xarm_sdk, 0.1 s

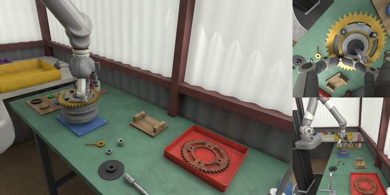R 440 116 881, 0 0 -100, 58 82 0, 7, tips 0 -18 158, 30 124 157, 0 13 160, -30 121 160. Base. Camera 140 -581 1243, 61 66 -44, 75 -66 5
arm.set_servo_cartesian([440.2, 116.3, 881.3, 180.0, -0.2, 144.7])
arm.set_gripper_position(38)
arm.move_thumb(0.0, -17.5, 157.9)
arm.move_index(30.3, 124.0, 157.4)
arm.move_middle(0.0, 12.5, 159.9)
arm.move_ring(-30.3, 121.1, 160.2)
base.move(0.0, 0.0, 0.0)

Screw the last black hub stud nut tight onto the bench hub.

arm.set_servo_cartesian([440.8, 115.2, 881.2, 180.0, -0.1, 118.2])
arm.set_gripper_position(0)
arm.move_thumb(0.0, -12.7, 156.4)
arm.move_index(30.3, 117.0, 163.5)
arm.move_middle(0.0, 7.2, 157.4)
arm.move_ring(-30.3, 119.1, 162.2)
base.move(-0.1, 0.0, 0.0)
